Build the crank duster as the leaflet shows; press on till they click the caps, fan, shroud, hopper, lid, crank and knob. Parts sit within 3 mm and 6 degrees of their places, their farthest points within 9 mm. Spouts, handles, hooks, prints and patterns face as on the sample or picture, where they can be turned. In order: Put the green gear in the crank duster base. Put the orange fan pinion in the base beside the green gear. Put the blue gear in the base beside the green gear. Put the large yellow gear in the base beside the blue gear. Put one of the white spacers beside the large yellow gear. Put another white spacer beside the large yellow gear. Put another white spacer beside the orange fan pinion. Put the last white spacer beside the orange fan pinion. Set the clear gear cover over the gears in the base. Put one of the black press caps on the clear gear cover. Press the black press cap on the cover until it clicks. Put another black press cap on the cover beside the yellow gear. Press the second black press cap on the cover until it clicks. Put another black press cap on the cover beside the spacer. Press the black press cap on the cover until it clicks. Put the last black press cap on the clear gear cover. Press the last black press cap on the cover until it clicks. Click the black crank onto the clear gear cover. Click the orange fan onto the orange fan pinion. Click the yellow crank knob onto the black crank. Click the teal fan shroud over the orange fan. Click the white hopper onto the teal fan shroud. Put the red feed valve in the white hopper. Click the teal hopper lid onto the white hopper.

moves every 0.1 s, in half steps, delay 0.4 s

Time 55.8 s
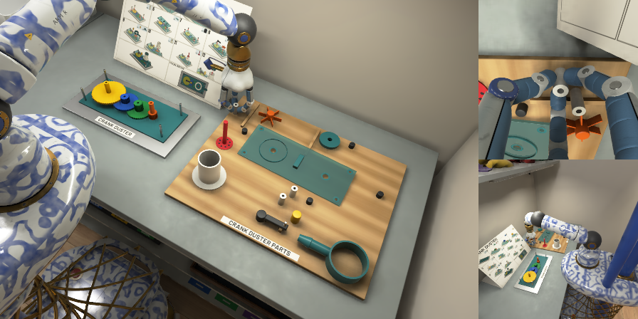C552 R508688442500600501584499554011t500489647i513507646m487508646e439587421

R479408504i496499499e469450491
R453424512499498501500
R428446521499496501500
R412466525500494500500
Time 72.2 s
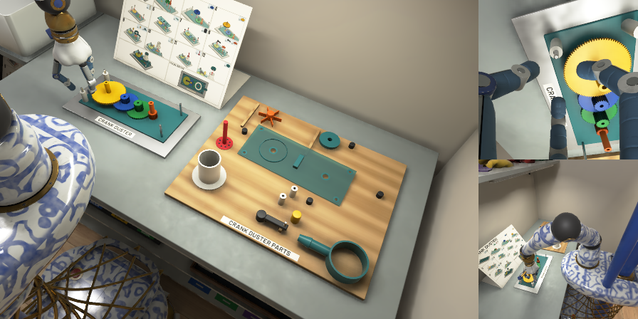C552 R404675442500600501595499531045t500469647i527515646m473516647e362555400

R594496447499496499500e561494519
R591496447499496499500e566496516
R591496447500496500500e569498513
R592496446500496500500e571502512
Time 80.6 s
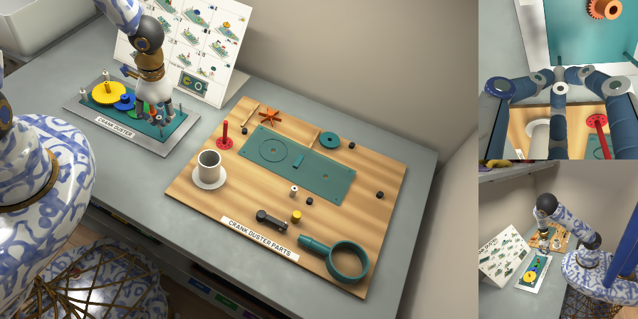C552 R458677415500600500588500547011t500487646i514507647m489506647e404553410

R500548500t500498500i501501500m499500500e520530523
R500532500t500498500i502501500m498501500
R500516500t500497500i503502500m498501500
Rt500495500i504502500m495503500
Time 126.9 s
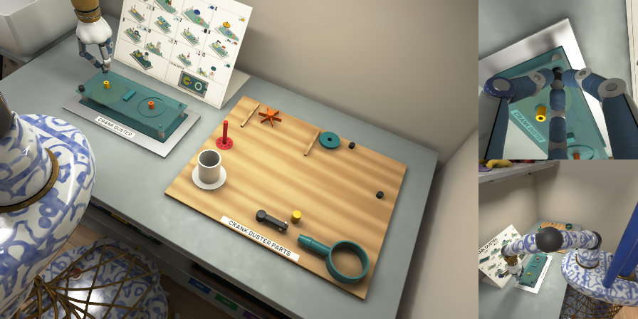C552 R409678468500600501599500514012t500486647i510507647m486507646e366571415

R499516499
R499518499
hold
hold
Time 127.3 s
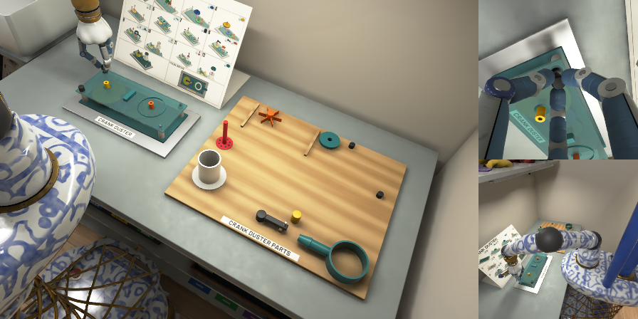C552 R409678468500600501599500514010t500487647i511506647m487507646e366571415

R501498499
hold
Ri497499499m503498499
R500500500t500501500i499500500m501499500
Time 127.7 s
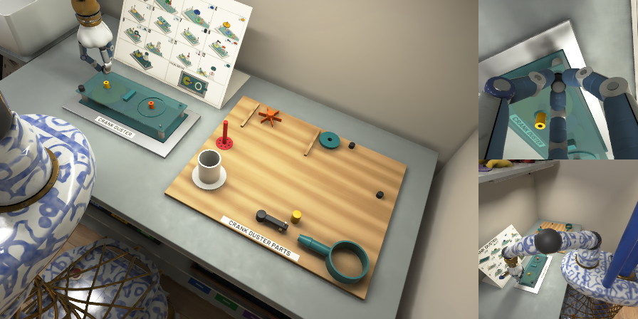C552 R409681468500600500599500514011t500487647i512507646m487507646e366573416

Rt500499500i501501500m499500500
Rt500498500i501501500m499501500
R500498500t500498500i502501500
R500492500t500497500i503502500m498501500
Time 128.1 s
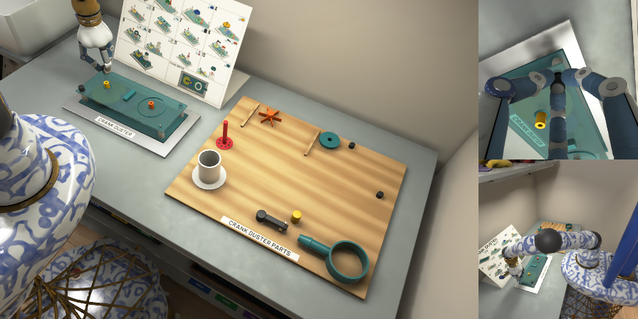C552 R409681468500600501599500514011t500487647i511506646m486507646e366572416

R501486499t500497500i503502500
R503484497m499501500
R501482496
R500488497i501501500
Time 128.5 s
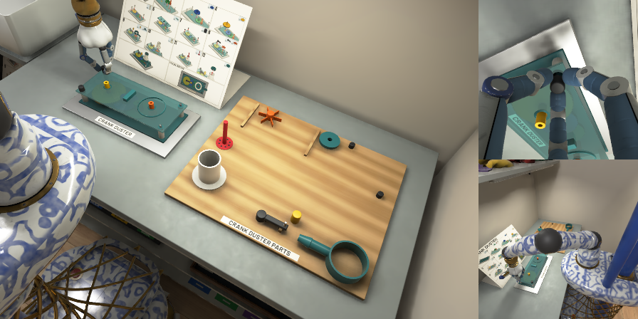C552 R409681468500600501599500514015t500485647i513507646m485508647e366572416

hold
hold
R500500500499500501500t500503500i498499500m502499500
R497500500t500506500i496498500m504498500
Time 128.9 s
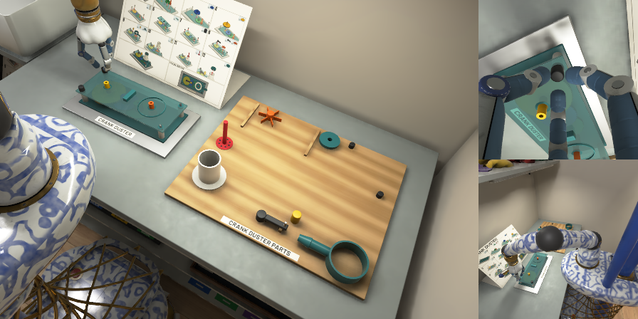C552 R409677468500600501599500514020t500482647i515508646m484509647e366570414

R497502500e493508501
Rt500506500i496498500m505497500
R500504500t500506500i496498500m505497500
R500506500t500505500i496498500m505497500
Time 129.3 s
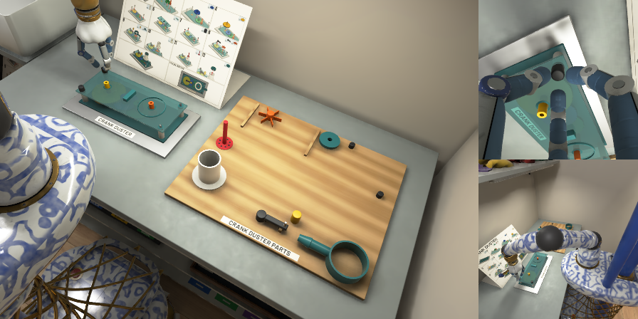C552 R409677468500600500599500514018t500484647i515509646m485509647e366570414

R500512500t500506500i496497500m505497500
R501518499i496497500m505497500
R500524500i495497500m501500500
R500532500i496498499m502499499
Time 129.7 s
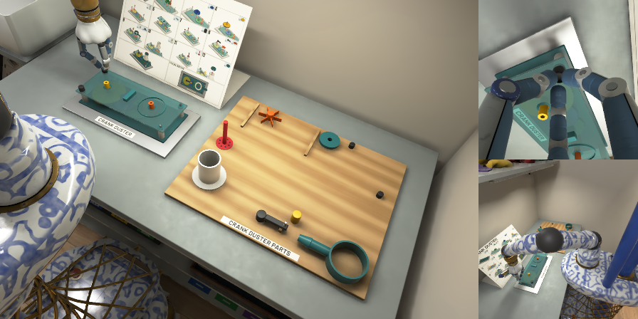C552 R408678468499600500599501514005t500491647i510506647m490506647e365571415

Rt500517490i480489486m520489486
R500530500497500500500t500530477i466480467m535480467
R500520500t500539465i457475448m543475448
R500510500i458476449m543475449
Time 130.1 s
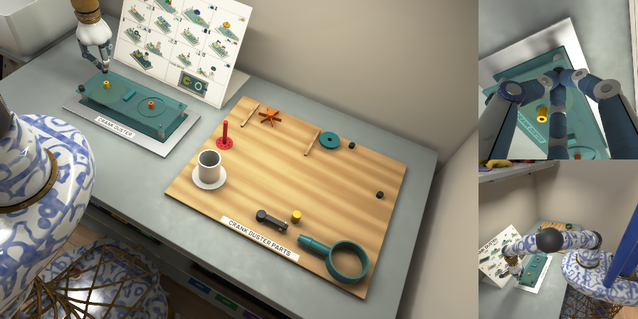C552 R409679468500600501599500514001t500493648i509505648m492505647e365572415

R500508500
hold
hold
R500492500t500534471i461477456m540477456
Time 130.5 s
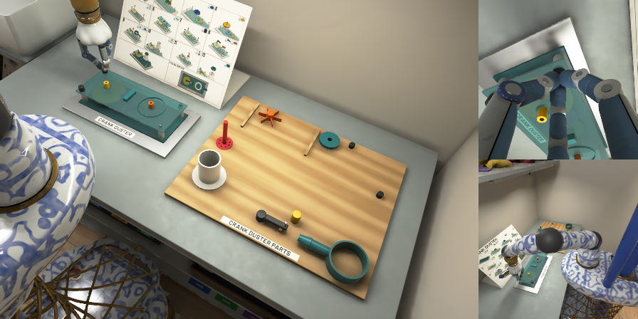C552 R408679468500600500599500514001t500494647i508505647m492505647e365572415

R500478500t500514487i478488480m522487480
R500468500t500488498i505503497m495503497
R499470499t500476502i519510502m481510502
R500488500
Rt500487502
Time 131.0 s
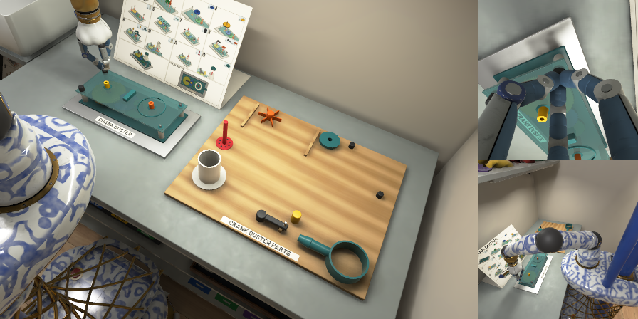C552 R408679468500600499599500514001t500494647i508505647m492505647e365572415

hold
R500500500
Rm499501500
B500495500
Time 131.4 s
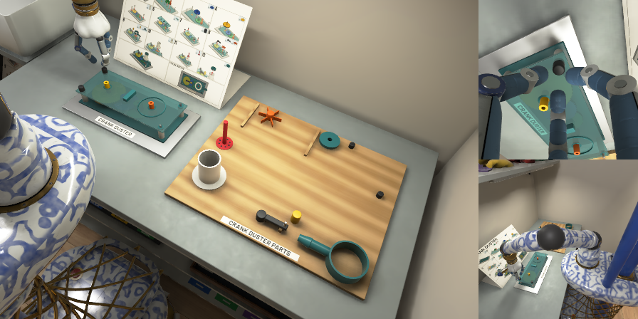C552 R408673468500600500599500514029t500476647i519511646m481511646e365569413

B500486500
B500476500
B500467500
B501459500
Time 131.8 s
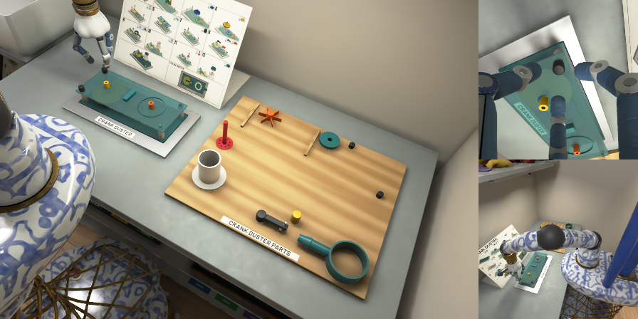C552 R409673468500600500599500514040t500472647i524514647m476514647e365569413

B501452500
B501446500
B500443500
B500439499
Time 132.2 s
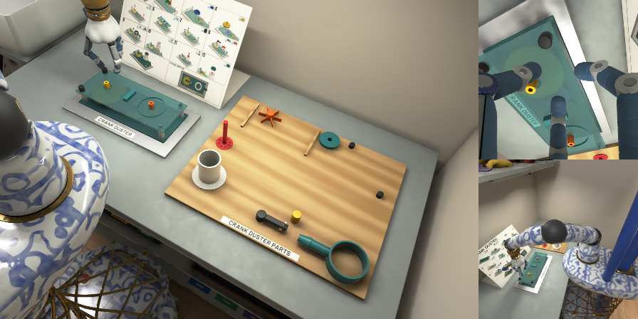C552 R419673462500600500599500514040t500472647i524514647m475514647e374569408

B500438499
B501440500
B501443500
B501445500
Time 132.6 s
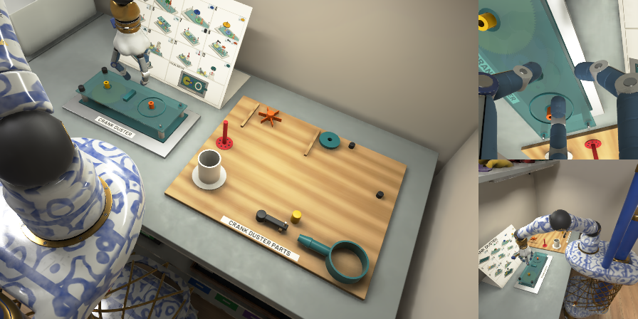C552 R440673451500600500599500514040t500472647i524514647m475514647e395569398

B500452500
B500458500
B500466500
B501474500
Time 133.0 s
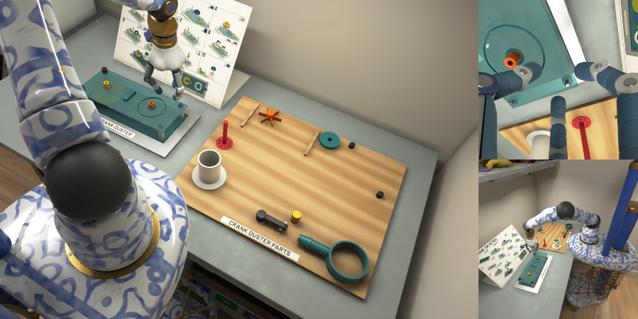C552 R464673438500600500599500514040t500472647i524514647m475514647e419569385

B501484500
R499500501
hold
hold
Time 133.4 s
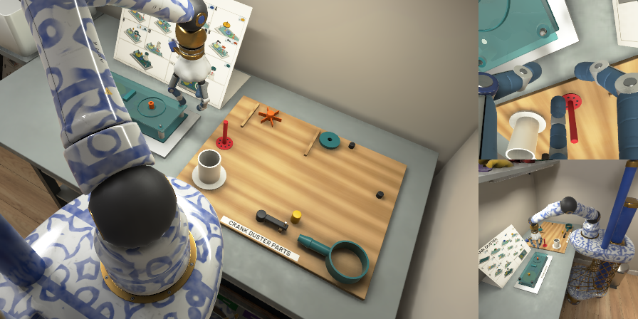C552 R480673430500600500599500514040t500472647i524514647m475514647e435569376

hold
hold
hold
R510480499
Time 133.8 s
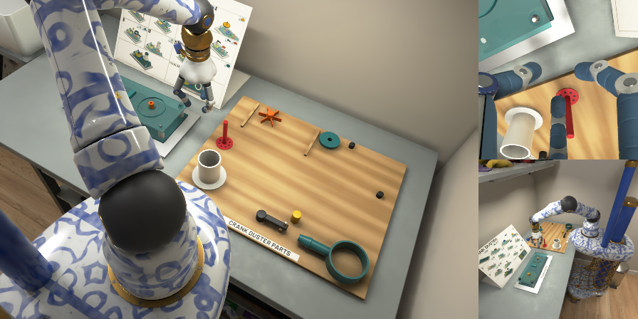C552 R482673429500600500599500514040t500472647i524514647m475514647e439569374

R527464496
R558470493500498500500
R585484489500496500500
R599500487500494500500e555502525
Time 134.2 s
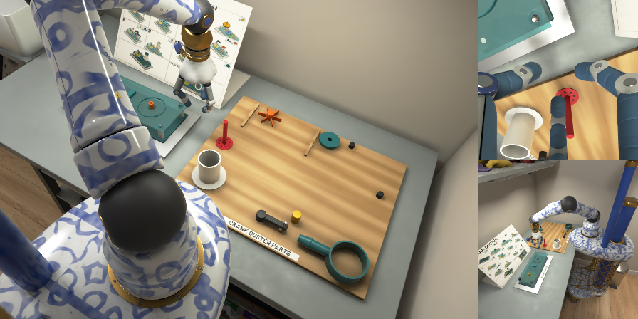C552 R482673429500600499599500514040t500472647i524514647m475514647e439569374

R603508485500492500500e559512529
R602512487500492500500
R603514485500492500500
R603514485501492499500
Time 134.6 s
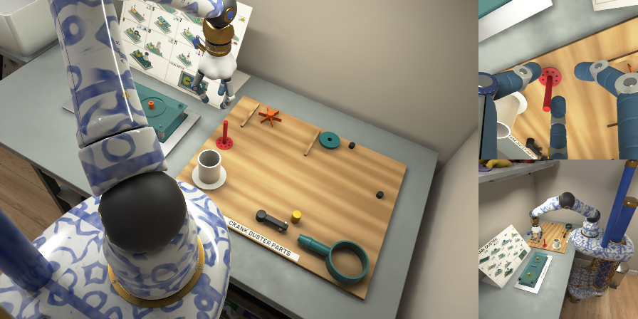C552 R497668427500600500599500516040t500472647i524514647m475514647e446565375

R603514485501492499500
R605514484500492500500e573528518
R603514485500492500500e573532515
R603514485501490499500e578532511
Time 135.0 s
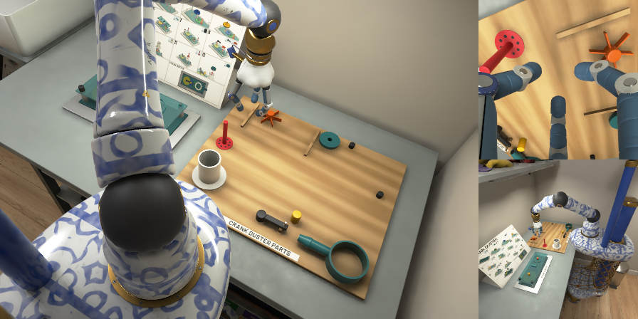C552 R520670424499600500598501522040t500472647i524514647m475514647e461568382

R605514487501490499500
R603514485501492499500
R603514485501492499500
R603514485501492499500
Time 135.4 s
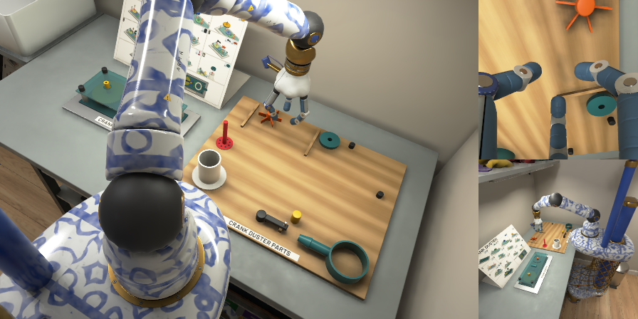C552 R543674422499600500596501528040t500472647i524514647m475514647e478574386

R605514487501494499500
R603516485501494499500
R593520487501494499500
R569526491
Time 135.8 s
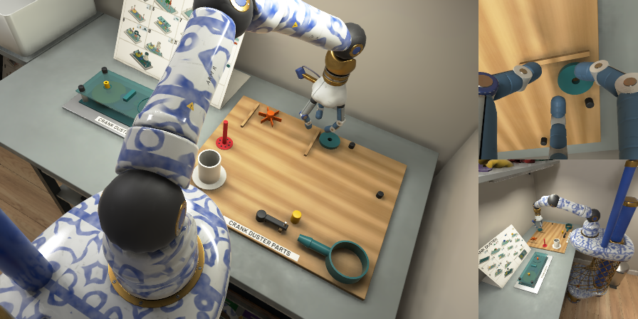C552 R566677419499600500594501535040t500472647i524514647m475514647e497582386

R541530496
R517518500
hold
R500500500
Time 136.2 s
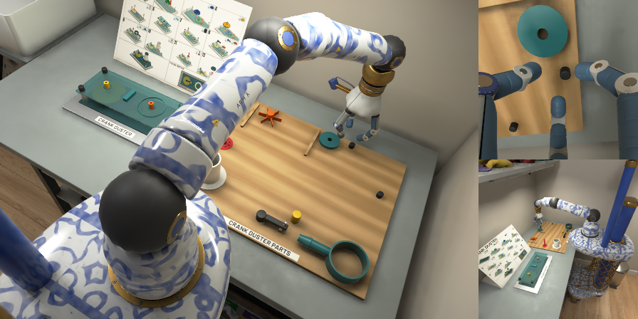C552 R588681416500600500592500539040t500472647i524514647m475514647e517594380

hold
R500502500t500504500i497499500m503498500
R499512499t500506500i495497500m505497500e496510504
R497522497t500506500
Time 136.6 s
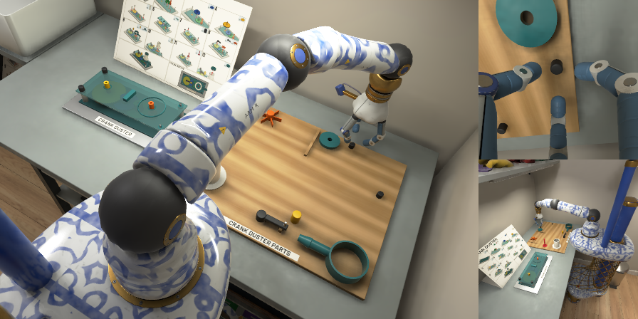C552 R592684416500600500592500539040t500472647i524514647m475514647e523599378

R499526499t500506500i495497500m505497500
R500526500t500506500i495497500m505497500
R500520500t500506500i495497500m505497500
R500512500t500506500i495497500m505497500
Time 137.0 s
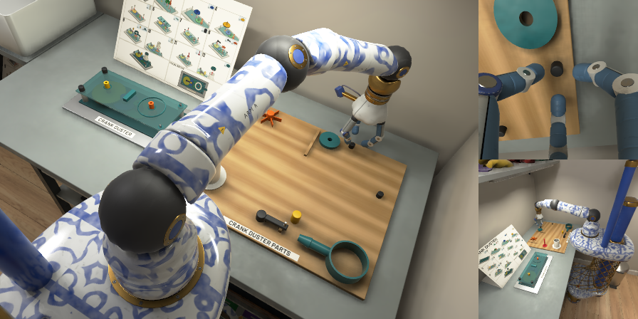C552 R592686415500600501592500539032t500476647i521512647m479512647e523600378

Rt500506500i495497500m505497500
R499502499t500506500i495497500m505497500
Ri497498500m505497500
R500500500t500503498i495497497m505497497
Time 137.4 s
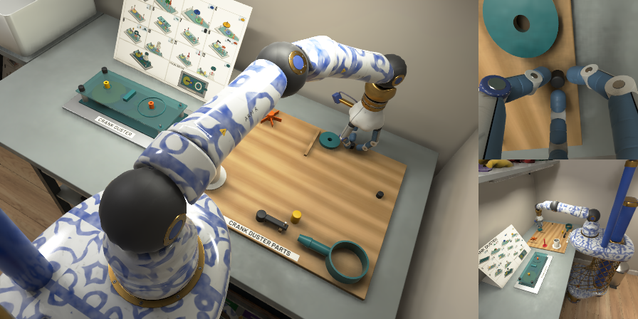C552 R591691415500600501592500539019t500483647i516509647m484509647e523604378

Rt500503497i494497496m506497496
R500498500m505497496
R496482501i495497497
R487464501
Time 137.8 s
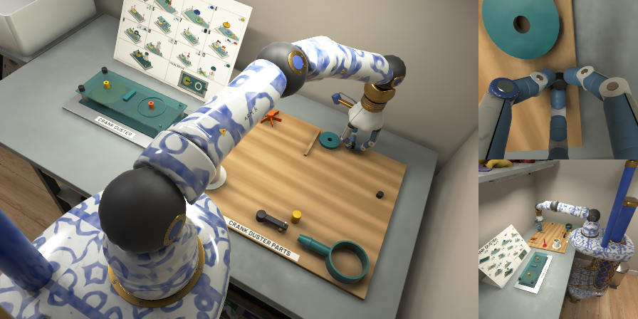C552 R591692415500600501592500539012t500488648i513508648m487508648e523604378

R462450507
R436444512
R415454516e418436530
R402468517e409444527
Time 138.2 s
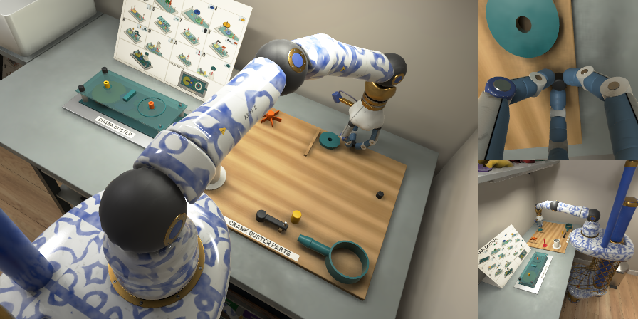C552 R591689415500600501592500539012t500487646i512507647m487507647e523603378

R395480519e409452522
R394488517
R397490517
R395490519
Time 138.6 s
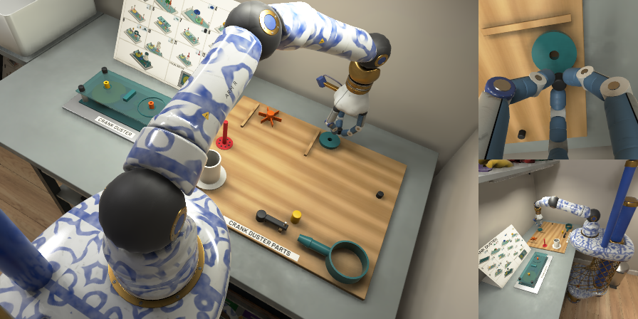C552 R576679418500600501592499539012t500487646i513507647m487507647e510589383

R395490519
R395490519e421476496
R395490519e421480494
R395490519e425482489
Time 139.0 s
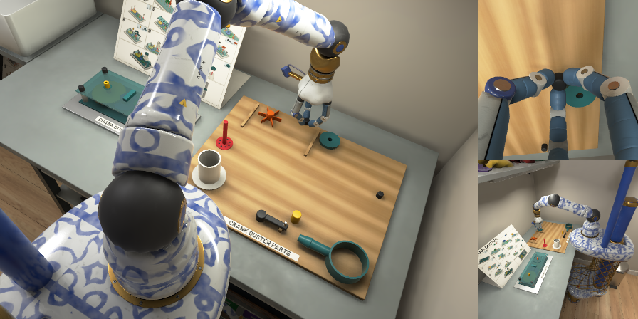C552 R553676422501600501592499539012t500487646i513507646m487507647e490579386

R398490519e431482487
R398490519e434484484
R398490519e435488482
R398490519e438490480
